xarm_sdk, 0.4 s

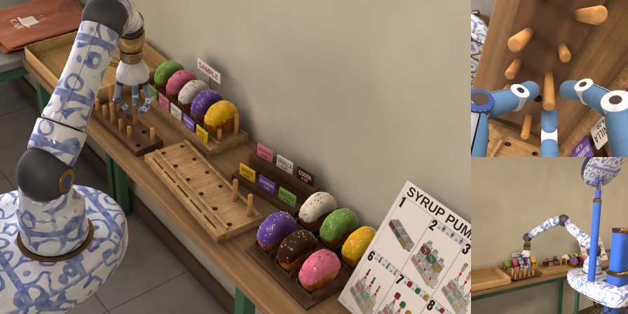R 461 357 81, 0 1 -100, 100 -6 0, 25, tips 0 -21 146, 18 10 147, -17 10 146. Base. Camera -320 -1092 1170, 49 62 -61, 80 -60 3
arm.set_servo_cartesian([460.6, 357.2, 80.9, 179.9, -0.3, 86.5])
arm.set_gripper_position(148)
arm.move_thumb(0.0, -20.5, 146.2)
arm.move_index(17.9, 10.1, 146.7)
arm.move_middle(-17.4, 9.8, 146.3)
base.move(0.0, 0.0, 0.0)

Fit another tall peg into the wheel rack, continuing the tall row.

arm.set_gripper_position(62)
arm.move_thumb(0.0, -12.2, 146.4)
arm.move_index(9.9, 6.0, 146.8)
arm.move_middle(-11.1, 6.6, 146.4)
base.move(0.1, 0.0, 0.0)
